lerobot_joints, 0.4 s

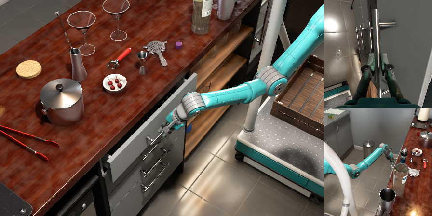R joints 24 37 68 -20 -83 -28, 978 -394 795, 19 -46 -87, 0 -88 47, 11. Camera 1880 252 2187, -54 -39 -75, -59 81 0
{"j1.pos": 24.3, "j2.pos": 37.4, "j3.pos": 68.4, "j4.pos": -20.4, "j5.pos": -83.5, "j6.pos": -28.5, "grip.pos": 11}

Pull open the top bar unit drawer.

{"j1.pos": 17.2, "j2.pos": 32.9, "j3.pos": 76.2, "j4.pos": -22.6, "j5.pos": -89.4, "j6.pos": -23.5, "grip.pos": 0}
